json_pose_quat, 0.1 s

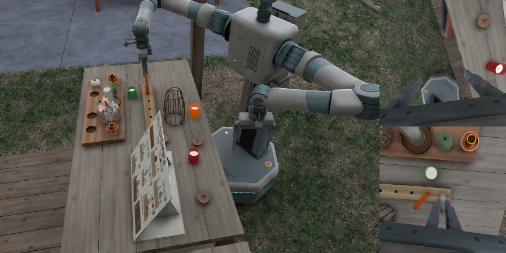R 461 -414 126, 0 0 -100, -59 -81 0, 15. L 468 342 149, 0 1 -100, 74 -67 -1, 128. Base. Camera 1231 776 1065, -49 -52 -70, -74 68 2
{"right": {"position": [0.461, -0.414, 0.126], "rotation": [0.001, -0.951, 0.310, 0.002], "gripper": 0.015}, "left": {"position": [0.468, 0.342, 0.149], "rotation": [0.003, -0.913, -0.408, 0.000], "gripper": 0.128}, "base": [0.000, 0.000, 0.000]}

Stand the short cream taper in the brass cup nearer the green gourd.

{"right": {"position": [0.463, -0.417, 0.172], "gripper": 0.000}, "left": {"position": [0.466, 0.342, 0.149], "rotation": [0.004, -0.913, -0.408, 0.001]}}
